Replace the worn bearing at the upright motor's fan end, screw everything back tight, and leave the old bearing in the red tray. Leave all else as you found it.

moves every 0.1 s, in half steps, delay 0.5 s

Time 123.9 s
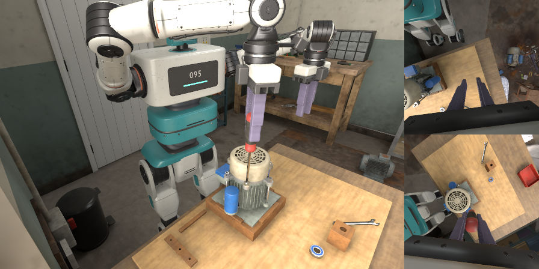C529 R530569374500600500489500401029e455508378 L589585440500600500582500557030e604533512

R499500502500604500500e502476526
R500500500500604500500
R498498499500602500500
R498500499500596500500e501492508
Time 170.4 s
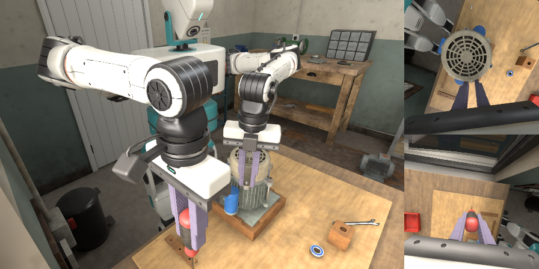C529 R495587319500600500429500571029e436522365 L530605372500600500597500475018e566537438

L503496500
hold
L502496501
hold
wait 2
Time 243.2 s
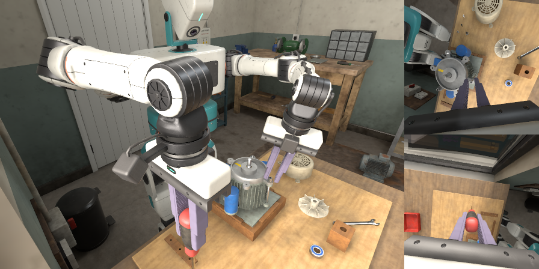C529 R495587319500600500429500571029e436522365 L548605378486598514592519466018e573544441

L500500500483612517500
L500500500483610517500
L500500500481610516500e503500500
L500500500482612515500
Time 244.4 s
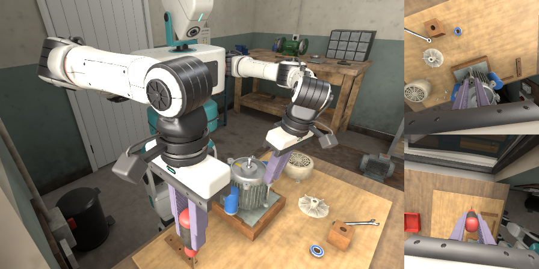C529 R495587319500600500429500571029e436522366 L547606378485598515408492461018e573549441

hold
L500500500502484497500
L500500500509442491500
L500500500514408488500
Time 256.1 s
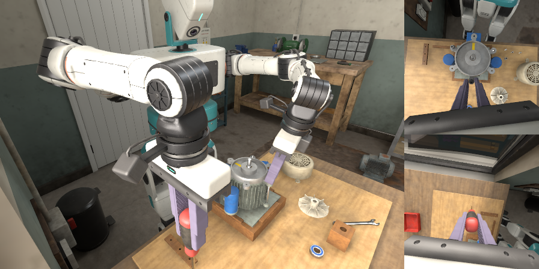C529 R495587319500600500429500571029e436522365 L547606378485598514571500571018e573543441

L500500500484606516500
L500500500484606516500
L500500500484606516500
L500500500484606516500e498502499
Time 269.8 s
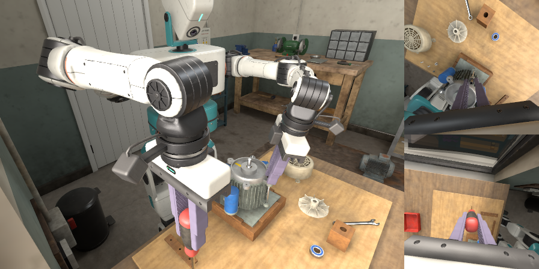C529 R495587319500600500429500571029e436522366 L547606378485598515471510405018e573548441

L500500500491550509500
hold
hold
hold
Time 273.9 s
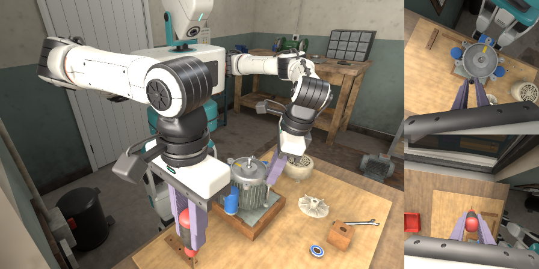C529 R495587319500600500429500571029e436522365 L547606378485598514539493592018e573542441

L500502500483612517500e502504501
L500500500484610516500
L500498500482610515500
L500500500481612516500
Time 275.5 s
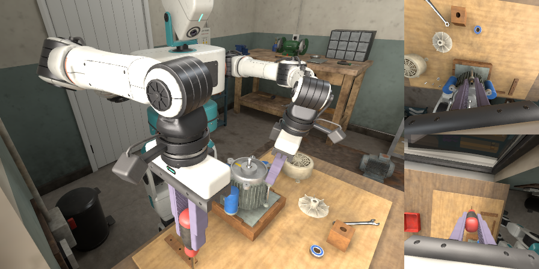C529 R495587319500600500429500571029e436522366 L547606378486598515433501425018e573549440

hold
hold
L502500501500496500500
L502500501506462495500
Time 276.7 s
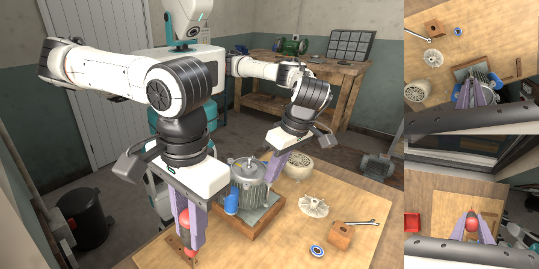C529 R495587319500600500429500571029e436522366 L547606378486598514432501426010e573548441

L500500497517388483500
L500500497516388484500e498492496
L500500497516390484500
L501502498516390484500
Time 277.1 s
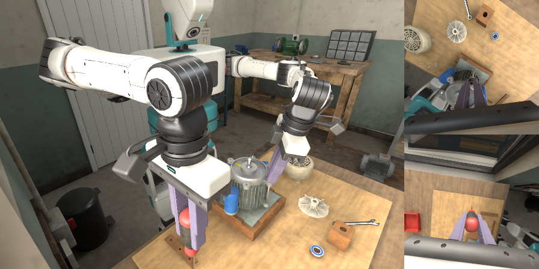C529 R495587319500600500429500571029e436522366 L547606378485598515511516402011e573547441

L501502498516388484500e500488500
L501502498516388484500
L501502498516388484500
L501502498516388484500
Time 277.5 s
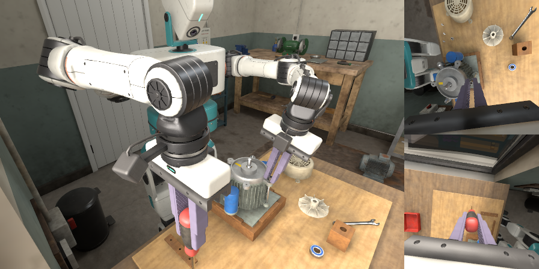C529 R495587319500600500429500571029e436522365 L547606378486598515582520447011e573546441

L501502498518390485500e497488500
L501502498519390484500
L501500498517392483500
L501500498511426488500
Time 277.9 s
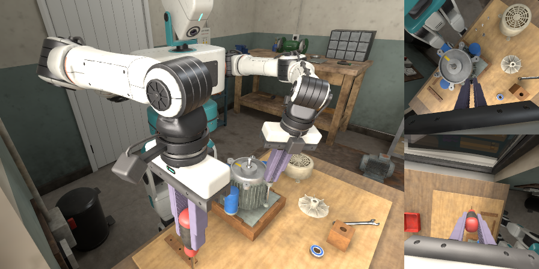C529 R495587319500600500429500571029e436522365 L547606378485598514595510529010e573544441

L501502498503470495500
hold
hold
L501502498500502500510
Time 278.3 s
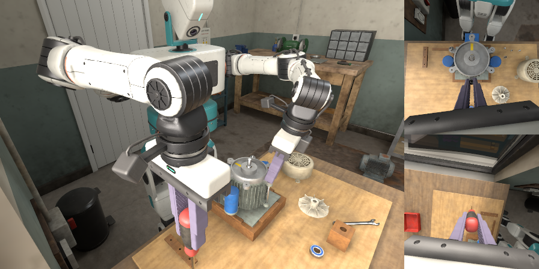C529 R495587319500600500429500571029e436522365 L547606378485598515541492591010e573542441

L501502498500502500508
hold
hold
hold
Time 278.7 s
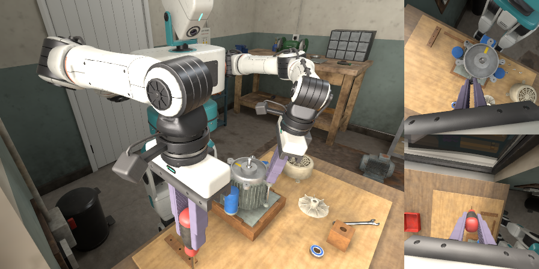C529 R495587319500600500429500571029e436522365 L547606378485598514519488598010e573542441

hold
L499498502500504500500
L499498502493536503500
L500498500485578507500
L502500501481600509500e511500508
L500500500481606509500
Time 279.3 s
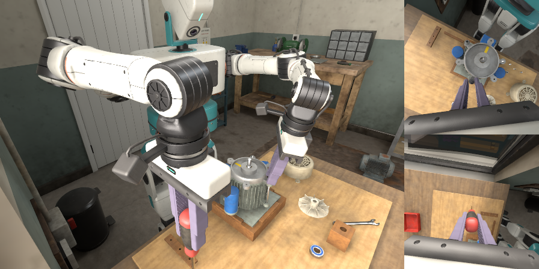C529 R495587318500600500429500571029e436522365 L547606377485598515519488598018e573542441

L500498500484606509500
L500498500485606507500e505500503
L500500500485606504500
L500500500485606504500
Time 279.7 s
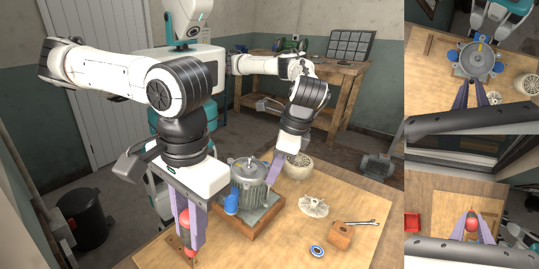C529 R495587319500600500429500571029e436522365 L547606378487598513555496583018e574542442

L500500500488608504500
L500498500489608502500e503500502
L500498500489606502500
L500498500490606500500
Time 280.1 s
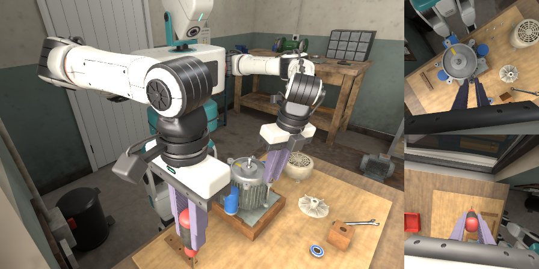C529 R495587319500600500429500571029e436522365 L547605378491599509598508516018e576543443

L500500500491608499500e505498506
L500498500491608499500
L500498500492606497500
L500500500495604497482
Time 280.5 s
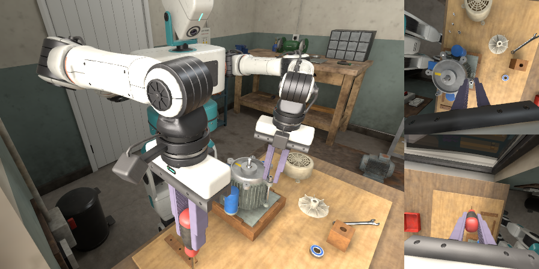C529 R495587319500600500429500571029e436522365 L547605378495600506578508438018e577544444

L502500501497570498500e503496502
L500500500498526499500
hold
hold
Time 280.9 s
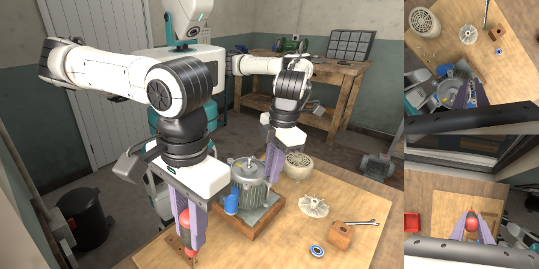C529 R495587319500600500429500571029e436522365 L547605378498600502508502400018e579544445

hold
L500500500500498500500
L500500500500466500500
L500500500500424500500
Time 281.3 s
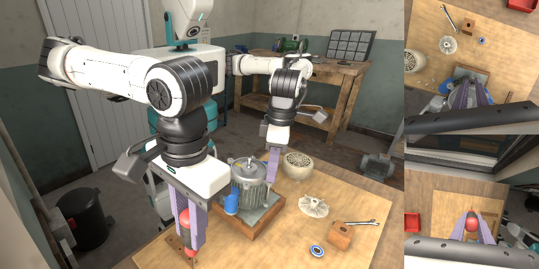C529 R495587319500600500429500571029e436522365 L547605378500600500467500406015e579544446

L500500500500404500500
L500500500499400502500e500490500
L500500500499398502500
L500500500500398500500
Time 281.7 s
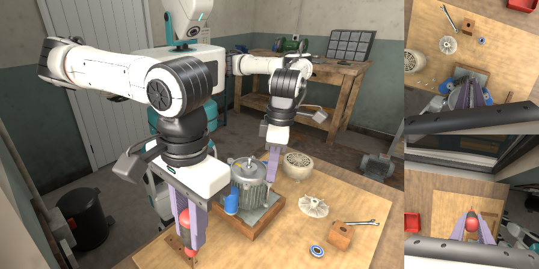C529 R495587319500600500429500571029e436522365 L547605378500600500471500404009e579544446

L500500500500400500500
L500500500500400500500e498496499
L500500500500398500500
L500500500500398500500e499490502
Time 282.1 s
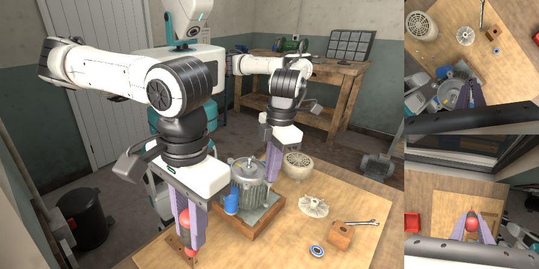C529 R495587319500600500429500571029e436522365 L547605378500600500542500409009e579543446

L500500500499400502500
L500500500499400502500
L501500498500398500500e497492500
L501500498502398501500
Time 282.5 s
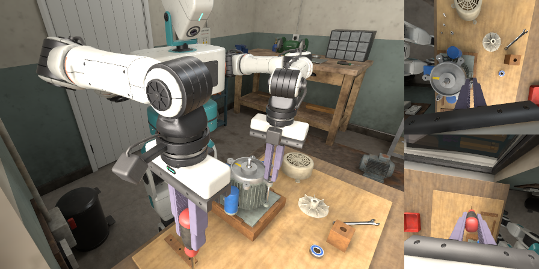C529 R495587319500600500429500571029e436522365 L547605378500600500593500464009e579542446

L501500498500400500500
L501500498498400499500e500490503
L501500498500398500500
L501500498500402500500
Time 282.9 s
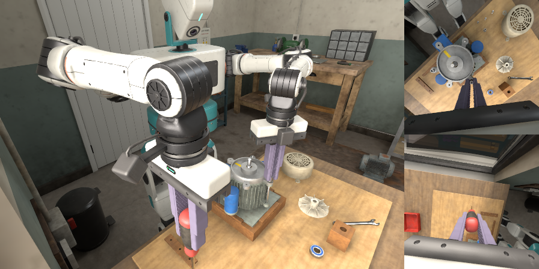C529 R495587319500600500429500571029e436522366 L547605378500600500592500540009e579540446

L502500501500434500500
L502496501498474499500
hold
hold
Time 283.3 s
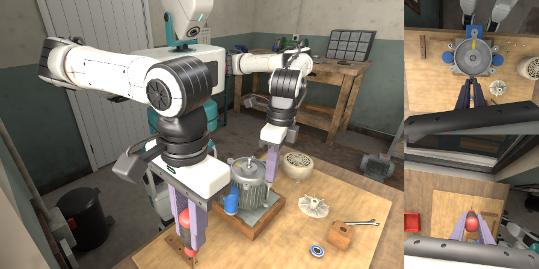C529 R495587319500600500429500571029e436522366 L547605378500600500538500593009e578539446

hold
hold
L500484500
L500470503e498480503
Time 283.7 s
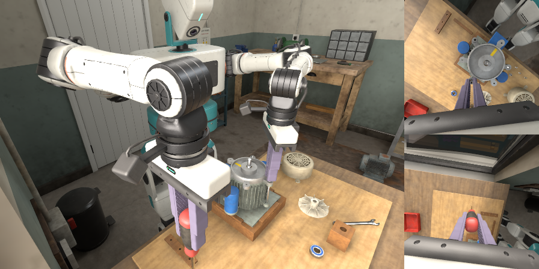C529 R495587319500600500429500571029e436522365 L547604378500600500499500600009e578538446

L507472517e512478518
L517482539
L531490571
L543496596502500501500
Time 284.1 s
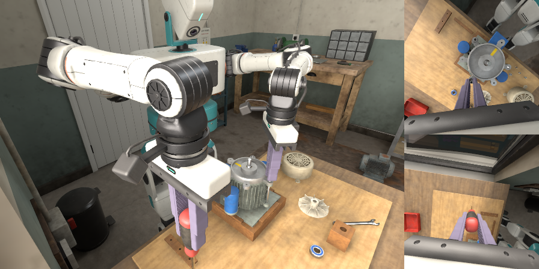C529 R495587319500600500429500571029e436522365 L547604378500600500499500600009e578538446

L546500608
L547502611e560500599
L546514608e552504600
L543532599
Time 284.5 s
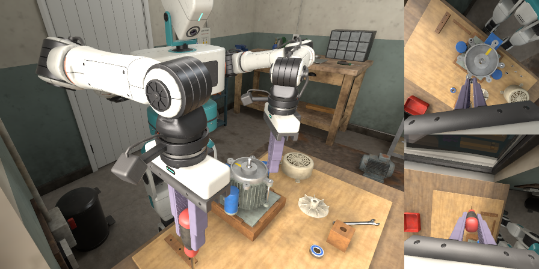C529 R495587318500600500429500571028e436522365 L550599384501600499499501600009e585534454

L532564573
L518594544
L509610519
L502616504e505548496
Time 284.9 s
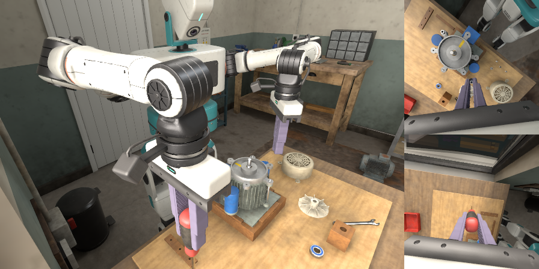C529 R495587319500600500429500571028e436522365 L560599407500600499499501600009e599535476

L500616500e501544488
L500606500
L500578500
L500548500
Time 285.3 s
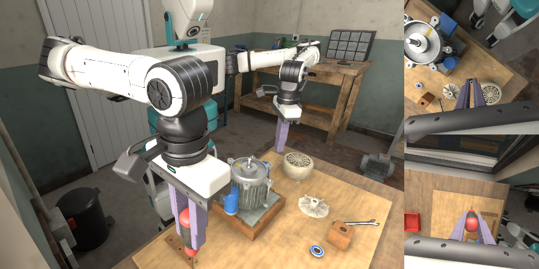C529 R495587319500600500429500571028e436522365 L566615421500600500499500600009e604545486

L500526500
L500516500
hold
L500506500
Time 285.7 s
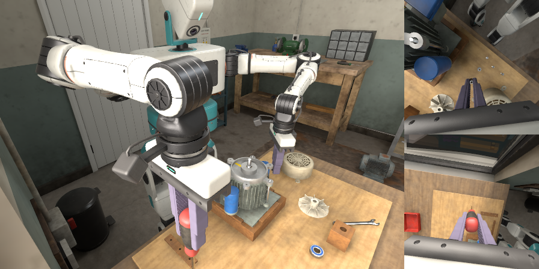C529 R495587319500600500429500571028e436521365 L566639421500600501499499600009e604554483

hold
hold
L500506500500500500510
L500506500500500500509
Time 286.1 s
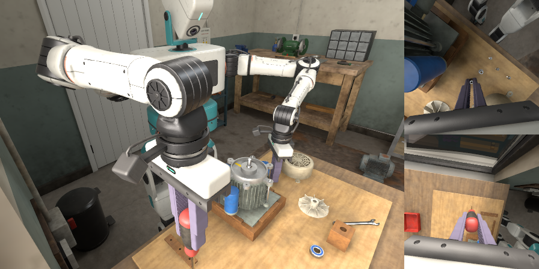C529 R495587319500600500429500571028e436521365 L566644421500600500499500600009e604556483

hold
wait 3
L500492500
L500480500
L500458500500514500500
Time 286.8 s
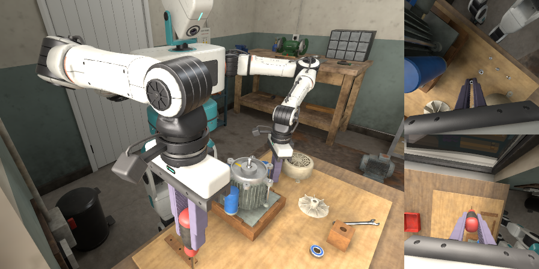C529 R495587319500600500429500571028e436522365 L566645421500600500499500600019e604556483

L502432501501538498500
L503406500502562497500e499446504
L502390501503582495500
L499382502506594495500
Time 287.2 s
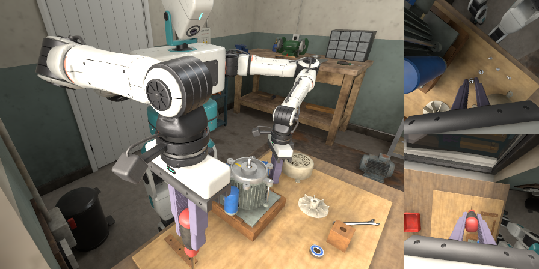C529 R495587319500600500429500571028e436521365 L566643421500600500499500600018e604555483

L500380500508598496500
L493388493508600496500
L477402481510604497500e479454463
L454428465512606496500e467458435
